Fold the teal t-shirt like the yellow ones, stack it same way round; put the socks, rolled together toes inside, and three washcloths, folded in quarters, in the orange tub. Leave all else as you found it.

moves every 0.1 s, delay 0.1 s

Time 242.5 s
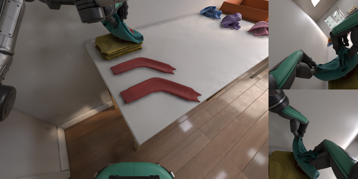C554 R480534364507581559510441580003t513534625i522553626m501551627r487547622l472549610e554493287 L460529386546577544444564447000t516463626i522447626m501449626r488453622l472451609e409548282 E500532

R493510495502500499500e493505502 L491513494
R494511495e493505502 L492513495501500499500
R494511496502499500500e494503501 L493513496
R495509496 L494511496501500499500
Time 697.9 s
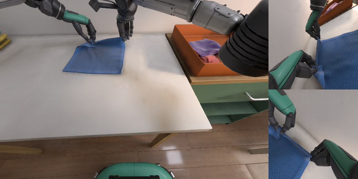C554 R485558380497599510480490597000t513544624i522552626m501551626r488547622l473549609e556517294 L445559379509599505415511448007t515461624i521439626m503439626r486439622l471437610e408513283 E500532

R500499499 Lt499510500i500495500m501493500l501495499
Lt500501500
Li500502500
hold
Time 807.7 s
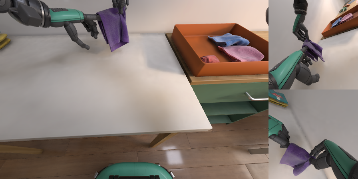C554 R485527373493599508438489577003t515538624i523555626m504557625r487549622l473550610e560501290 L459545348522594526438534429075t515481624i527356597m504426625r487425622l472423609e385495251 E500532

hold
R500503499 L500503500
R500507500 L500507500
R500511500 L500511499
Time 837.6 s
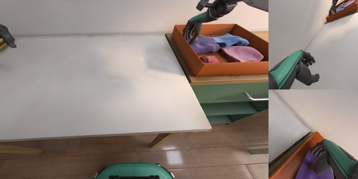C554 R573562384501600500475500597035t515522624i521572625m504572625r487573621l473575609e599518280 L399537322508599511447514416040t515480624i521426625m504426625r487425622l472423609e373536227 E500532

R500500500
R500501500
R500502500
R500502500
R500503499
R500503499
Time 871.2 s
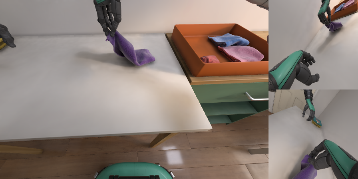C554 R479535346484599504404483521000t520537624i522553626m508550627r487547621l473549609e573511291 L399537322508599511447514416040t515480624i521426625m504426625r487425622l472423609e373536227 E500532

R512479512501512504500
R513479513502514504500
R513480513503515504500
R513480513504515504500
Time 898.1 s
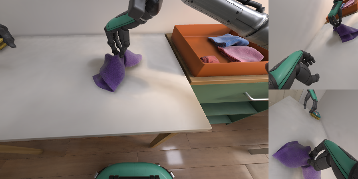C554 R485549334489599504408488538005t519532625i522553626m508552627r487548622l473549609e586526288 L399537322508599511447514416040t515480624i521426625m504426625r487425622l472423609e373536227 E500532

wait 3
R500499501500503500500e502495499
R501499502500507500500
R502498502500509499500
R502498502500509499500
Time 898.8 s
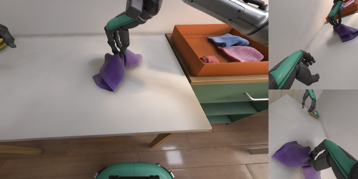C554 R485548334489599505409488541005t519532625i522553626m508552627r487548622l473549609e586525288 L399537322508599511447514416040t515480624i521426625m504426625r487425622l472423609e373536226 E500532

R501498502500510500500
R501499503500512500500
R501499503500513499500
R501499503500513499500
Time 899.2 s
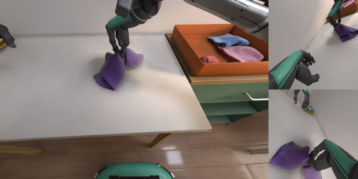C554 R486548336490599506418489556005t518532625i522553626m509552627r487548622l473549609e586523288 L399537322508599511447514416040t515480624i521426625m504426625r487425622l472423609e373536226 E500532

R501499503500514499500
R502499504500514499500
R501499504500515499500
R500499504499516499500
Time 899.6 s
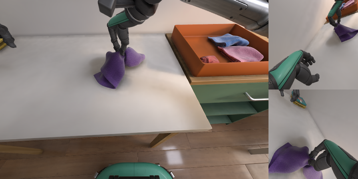C554 R487548337493599507430490571005t516532625i522552626m509552627r487548622l473549609e585520288 L399537322508599511447514416040t515480624i521426625m504426625r487425622l472423609e373536226 E500532

R500499504500516499500t504538482e492490502
R500499504500516499500e492490502
R500499504499516500500e489492503
R500500506499516500500
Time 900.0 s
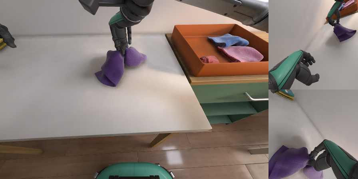C554 R487548339496600507449491586005t515532625i522552626m509553627r487549623l473549609e582517289 L399537322508599511447514416040t515480624i521426625m504426625r487425622l472423609e373536227 E500532

R500500507500516499500m496485492
R499500506500516499500
R499500506500516499500
R500501506499516500500i496479490
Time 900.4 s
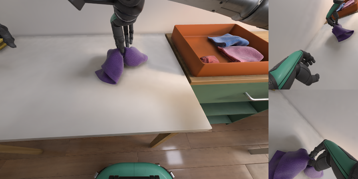C554 R487548342498600507471493595004t513532625i523551626m509552627r487549623l473549609e576515291 L399537322508599511447514416040t515480624i521426625m504426625r487425622l472423609e372536226 E500532

R500502504499516500500
R500501503500516499500
R500502502500513499500
R500504500499510500500t508538482e491496501
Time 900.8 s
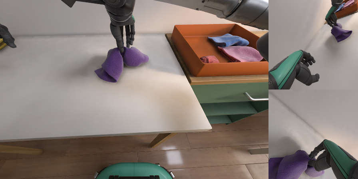C554 R487549344500600506494494600004t511532624i522550626m509552627r487550623l473549609e570513292 L399537322508599511447514416040t515480624i521426625m504426625r487425622l472423609e372536226 E500532

R500510498499506500500r502492496
R499515497499502500500
R499518496
R499517495499499500500
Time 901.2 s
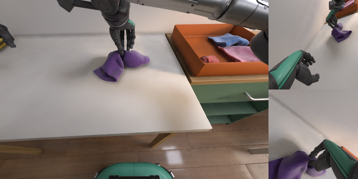C554 R486552344500600505504495600004t511532624i522550626m509552627r487549623l473549609e568514293 L399537322508599511447514416040t515480624i521426625m504426625r487425622l472423609e373536226 E500532

R499514495499498500500
R499512494500496500500
R500511494500496500500
R500509495500496500500
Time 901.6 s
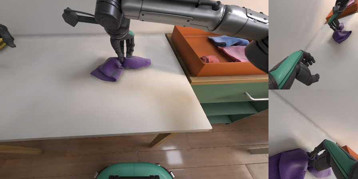C554 R486559341500600504500496600004t511532624i522550626m509552627r487548622l473549609e569517293 L399537322508599511447514416040t515480624i521426625m504426625r487425622l472423609e373536226 E500532

R500506497
hold
R500502499499500500500t508539482
hold
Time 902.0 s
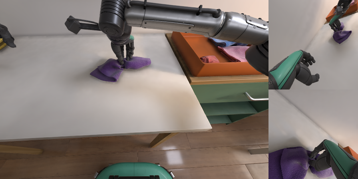C554 R486561340500600504497496600004t511532624i522550626m509552627r487548622l473549609e570518293 L399537322508599512447514416040t515480624i521426625m504426625r487425622l472423609e372536227 E500532

hold
Rt508538483m496486493r501496498l499501500
R500501500t506526490i498491496m496493495r500503499l498507501
Rt505505498i499510501m495508499r500512500l498514501
R500500499t504492500i500519500m497515499r499521500l499520501
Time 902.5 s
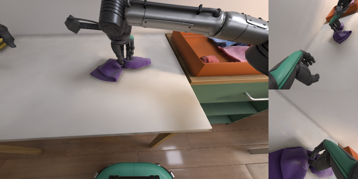C554 R486561340500600504497496600004t511532625i522550626m509552627r487548622l473549609e570518293 L399537322508599511447514416040t515480624i521426625m504426625r487425622l472423609e373536227 E500532

Rt504489500i499518499m498517498r500517500l500515500
R500499500t502487500i499517498m498515498r502513499
R500498500t501490500m498511499r502512499l502506499
Ri500502500m499507500r502510499
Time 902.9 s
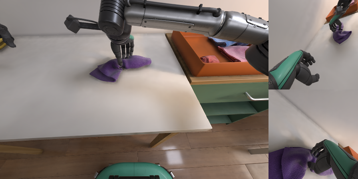C554 R486561340500600503497497600032t515524624i521571625m504570625r487568621l471570610e570518293 L399537322508599511447514416040t515480624i521426625m504426625r487425622l472423609e372536226 E500532

R500498500t500499500i500497500m500500501r500504500
R500498500t500509499i500499500m501500500r499496501
Rt501518497i500496499m501496499l500499500
Rt502525494i500492499m501495499
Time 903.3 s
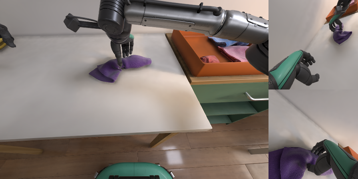C554 R486560340500600503497497600038t515521624i521573625m503575625r488575621l473574609e570518293 L399537322508599512447514416040t515480624i521426625m504426625r487425622l472423609e373536226 E500532

Rt502521494i500491498m500495499r500498500
Rt501511497i500494499m500496500r500497500l500498500
Rt500502500i500497499r500496500l500497500
Rt499499501i500498500
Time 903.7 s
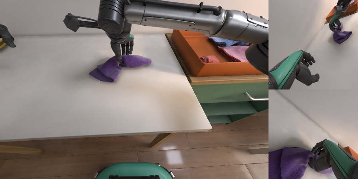C554 R486560340500600503497497600015t517540620i521569624m504571624r488571622l473573609e570518293 L399537322508599511447514416040t515480624i521426625m504426625r487425622l472423609e373536226 E500532

R501497500t499496502i500499500m500499500r500497500l500498500
R501489500t499496502i500500501l500498500
R502480500501500500500t499496502i500501501m500500501r500498500e500488498
R503474500t500497501
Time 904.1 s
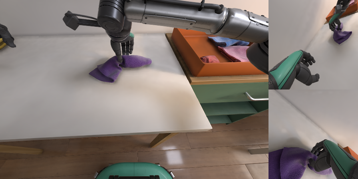C554 R486558340500600503497497600019t516535623i521569625m504570624r488567622l473569609e570517293 L399537322508599511447514416040t515480624i521426625m504426625r487425622l472423609e373536226 E500532

R506472501501500500500r500498500l500498500
R509475502501498500500i500499500m500499500
R513478504501495500500t500490501i500501500m500501500r500506500l500506500
R518482505501494500500
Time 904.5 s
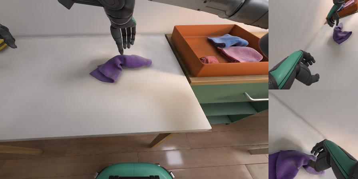C554 R488549341500600505496495600023t515532624i521570625m504570625r488566622l473568609e572513292 L399537322508599512447514416040t515480624i521426625m504426625r487425622l472423609e373536227 E500532

R513489503501496501500i500502500
hold
R500500500
R500500500t500503500i500498500m500498500r500498500l500499500 L500500500t500499500i500502500m500502500r500502500l500502500
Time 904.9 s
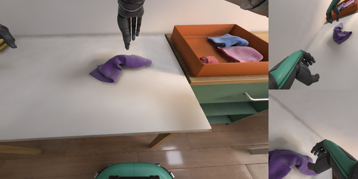C554 R493543342499600507490493599033t515523625i521571625m504571625r488572622l473574609e577512290 L399537322508599512447514416040t515480624i521426625m504426625r487425622l472423609e372536227 E500532

R503499503500497500500t500504499i500499500m500499500r500496500l500496500 L506501500t500495500i500505500m500505500r500505500l500505500
R507498506500493500500t500510498i500496499m500498499 L514502501499501500500t500499500i500502500m500502500
R510499510500491500500t500502500i500497500m500498500 L520503501499502501500t501493499i500503499m500501499
R511499511500489500500t500505499i500497499 L523504502499502501500t500500501i500501500m500501500
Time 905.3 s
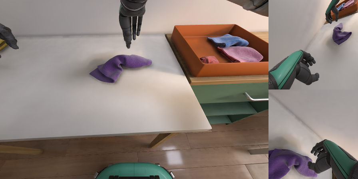C554 R494543344499600507485493599027t515527624i521570625m504570625r488569622l473571609e579513290 L402538322508599511447513417034t515478624i521429625m504429625r487429622l472427609e373535227 E500532

R511499512499487500500t501509498i500495499m500497500 L524505502499501501500t500497500i500502500
R512499513499486500500t500497500i500500501m500499500 L525505502499501501500t501490498i500506499m500504500
R512499513500485500500i500501501 L527506502498502501500t500498500i499500500m500500501
R512499513500484500500t499492502 L527506502498502501500t500502500i500499500m500500501
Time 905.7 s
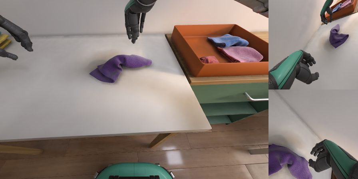C554 R498542348498600506470494595017t516534623i521565624m504567625r488568622l473570609e584515288 L411540323506599509445511417030t515476624i521430625m504430625r487430622l472428609e372530228 E500532

R510499514499484500500 L527506502499502500500m500499500
R509500514499484500500 L527507501499502500500
R507500512500483500500e501503500 L525507501499502501500
R506501512500482500500 L524507501499502501500
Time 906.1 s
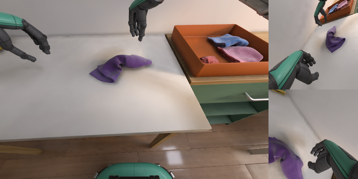C554 R503542354497600504448495586026t515526624i521567625m504567625r488568622l473570609e586519288 L422542324505600507442508419029t515475624i521431625m504431626r487430622l472428609e372521229 E500532

R505501511499482499500 L523506501499502500500
R503503510499483499500 L522507500499502500500
R503504510499484499500 L520507500500502500500
R503505510499484499500 L519506500500502500500
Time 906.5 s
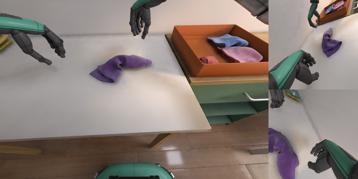C554 R506543360497600503428496569026t515526625i521567625m504567625r488568622l473570609e584520289 L433546324504600504440506421030t515476624i521431625m504430625r487430622l472428609e374511232 E500532

R502505509500484499500 L518506500499502500500
R502506507500485499500 L516506500
R501506506499486499500 L514506500500501500500
R501506506499488499500 L512505500500502500500
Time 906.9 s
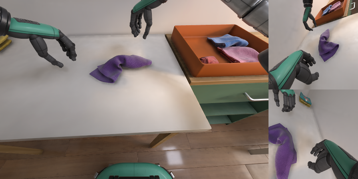C554 R507546364498600501412498548026t515526625i521567625m504567625r488568622l473570609e578522291 L442549324503600503437504422030t515476624i521431625m504430625r487430622l472428609e376505235 E500532

R501505505500490499500 L510504500
R501504504500491499500 L508504500500501501500
R500502502500494500500 L505502500
hold
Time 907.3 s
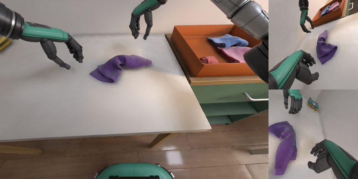C554 R507548366500600500406500533026t515526625i521567625m504567625r488568622l473570609e572523293 L446551325502600503436504424030t515476624i521431625m504430625r487430622l472428609e378501238 E500532

R500500499
hold
Rt500499500i500501500m500501500r500501500l500501500 Lt500501500i500499500m500499500r500499500l500499500
R499501499500499499500t500498500i500503500m500503500r500502500l500502500 L501500500499497500500
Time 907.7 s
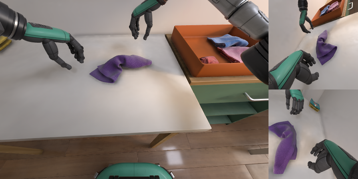C554 R507549367500600500405500531026t515526625i521567625m504567625r488568622l473570609e572523293 L447552325502600503435504424030t515476624i521431625m504430625r487430622l472428609e378501238 E500532

R498503497500498499500 L503500500499494499500
R498504496500498500500 L505501500500492500500
R498506496500498500500r500501500 L506501500500490500500e503493501
R497506495500497500500 L507501499500489500500
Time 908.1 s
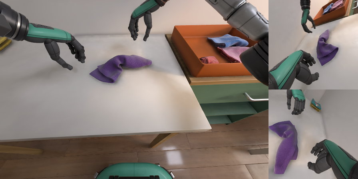C554 R507550366500600500404500530030t515524625i521570625m504570625r488570622l473572609e572524293 L448552325502600502441503419032t515476624i521430625m504430625r487429622l472427609e379499238 E500532

R497506495500497500500 L507502500500488500500
R497506495500497500500 L507502500500487500500
R497507494500497500500e503501500 L508502500500486500500
R497507494500497500500 L508502500500485500500
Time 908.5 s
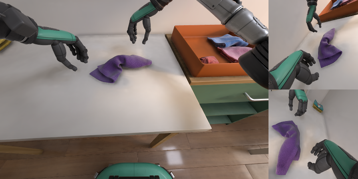C554 R505553364500600500403500525031t515524625i521570625m504570625r488570622l473572609e572526293 L450553325502600503457503410032t515476624i521430625m504430625r487429622l472427609e382493239 E500532

R498506494500496500500 L508503500499485500500
R497507494500496500500 L508503500499485500500
R497507495500497500500 L507503500500484500500
R498506495500498500500 L507503500500483500500
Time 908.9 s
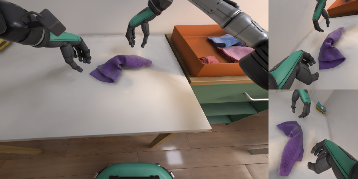C554 R504556361501600500402500520031t515524625i521570625m504570625r488570622l473572609e573527292 L454554325501600503478503402032t515476624i521430625m504430625r487429622l472427609e389485242 E500532

R498505495 L507503500499484500500e517486512
R498505496500499500500 L507503500499484500500e513494514
R498505496499498500500 L507504500500484500500e510499516
R498505496499498500500 L507505500500485500500e509501517
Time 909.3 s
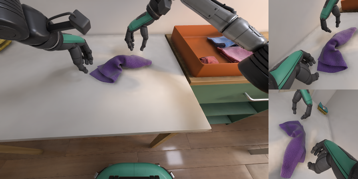C554 R503558360501600500402500518031t515524625i521570625m504570625r488570622l473572609e574528292 L456555325500600503499503400032t515476624i521430625m504430625r487429622l472427609e395479247 E500532

R498504496500498500500 L506504501500485500500e509502518
R499504495 L505505500500486500500e508504518
R499504494500499500500 L505505500500487500500e507505518
R499504494 L505506501499488500500e507507518
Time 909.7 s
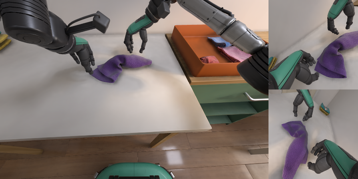C554 R502561357501600500401501515031t515524625i521570625m504570625r488570622l473572609e575530292 L459557326500600503525503403032t515476624i521430625m504430625r487429622l472427609e399480254 E500532

R499504494 L504508501498489500500e506509518
R500504493 L503510501498490500500e506509516
R500502493 L503509501499492500500e506506513
R500501495 L502507499500495500500e504504509
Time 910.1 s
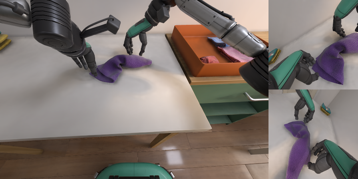C554 R502562355501600500401501515031t515524625i521570625m504570625r488570622l473572609e577531291 L461560326499600502539502408032t515476624i521430625m504430625r487429622l472427609e402483262 E500532

hold
hold
L500500500
R500500499
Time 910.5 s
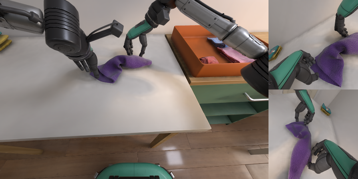C553 R502563354500600500401501515031t515524625i521570625m504570625r488570622l473572609e578531291 L462563326499600502545502411032t515476624i521430625m504430625r487429622l472427609e403484264 E500532

R500500498 L501500501
R500501498 Le498506503
R500501497 L501501501
R500502497500499500500 L501502501e497508504
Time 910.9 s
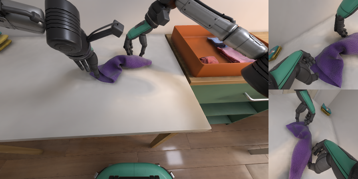C554 R502563353500600500401500515031t515524625i521570625m504570625r488570622l473572609e578532291 L462563326499600502545502411032t515476624i521430625m504430625r487429622l472427609e403485265 E500532

Le498506503
L500500500
hold
hold
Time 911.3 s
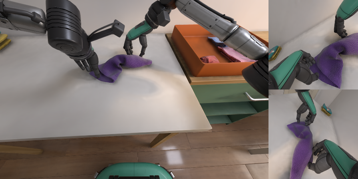C554 R502563352500600500401500514031t515524625i521570625m504570625r488570622l473572609e579532290 L462563326499600501545502411032t515476624i521430625m504430625r487429622l472427609e402487266 E500532

hold
R500501499 L500501500
R500502499 L500502500
R501502500 L500503499
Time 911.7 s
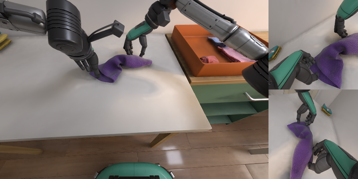C554 R502564352500600500401500514031t515524625i521570625m504570625r488570622l473572609e579532291 L462563327499600501545502411032t515476624i521430625m504430625r487429622l472427609e402487266 E500532

R501503500 L500503499
R500503500 L500503500
R500503500 L500503500
R500503500 Li500500501
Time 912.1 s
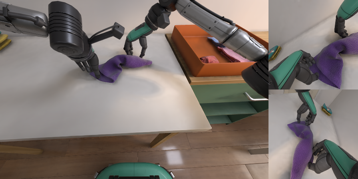C554 R502565352500600500401500514031t515524625i521570625m504570625r488570622l473572609e579533291 L462564327499600502545502411032t515476624i521430625m504430625r487429622l472427609e402487266 E500532

R500503500 Lt500501501
hold
R500502500500500500500
Lm500500501
hold
Rt501502499i500500501m500499500r500498500l500499500 Lt500498500i500503500m500501501r500502500l501502500
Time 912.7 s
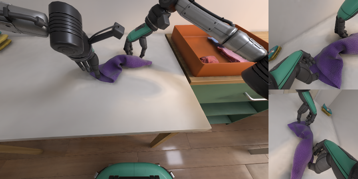C554 R502565352500600500401500514030t515524625i521569625m504570625r488570622l473572609e579533291 L462564327499600502545502411031t515476625i521430626m504430625r487429622l472427609e402487266 E500532

Rt500506500i500496500m500495500r500495500l500495500 L501503499t500494500i500506500m500505500r500505500l501505500
R500503501t500505500r500495500 L501503498i500507500m500506500r500505500
Ri500494500m500495500r500495500l500495500 L501503497t500494500i500507500m500506500r500505500l500505500
Rt500504500m500495500r500495500l500495500 L501503497t500494500i500507500m500505500r500506500l500505500
Rt500504500i500495500m500495500r500495500l500495500 L501503497t500495500i500507500m500505500l500505500
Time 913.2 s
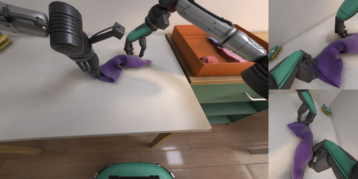C554 R502565352499600500401499514022t515529624i521566625m504565625r488565622l473567609e579533291 L462564326499600502545502411021t515472625i521436626m504436625r487434622l473432609e402487266 E500532

Rt500505500i500493500m500495500r500495500l500495500 L501503497t500494500i500508500m500505500r500506500l500505500
Rt500505500m500495500r500495500l500495500 L501503498t500494499i500508499m500505500r500506500l500505500
R501503500t500505500i500498499m500495500r500495500l500495500 L501503498t500494500i500509499m500505500r500506500l500505500
Rt500506500m500495500r500495500l500495500 L501503498t500494500i500508499m500505500r500506500l500505500
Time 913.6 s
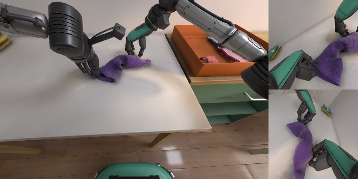C554 R502565352499600500401499514013t515533625i521562626m504559625r488559622l473561609e579533291 L463564326499600502545502411008t515466625i521444626m504441625r487441622l473438609e402487266 E500532

Rt500506499m500495500r500495500l500495500 Lt500494500i500508498m500506500r500506500l500505500
Rt500507499m500495500r500495500l500495500 Lt500492499m500506499r500506500l500505500
Rt500507499i500500501m500494499r500494500l500495500 Lt500497499i499504499m500507499r500506500l500505500
Ri500500501m500494499r500494500l500494500 L500503499t501484495i498509497m500504498l500506500
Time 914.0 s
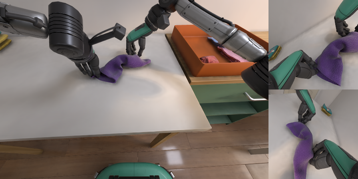C554 R502565352500600500401500514007t515536625i521563625m504555626r488554622l473555609e579533291 L463564325499600502545502411003t515464626i522447626m504445626r487447622l472444609e402487266 E500532

Rt500502499i500499500m500494499 Lt502471488i498516493m501508495r500503499
Rt501513496i500493498m500496498r500501500l500501500 Lt505459480i498523490m501510494
Rt503526489i499486495m501494496l500502500 Lm501511494
Rt505537481i499480492m501492494 Lt504461480
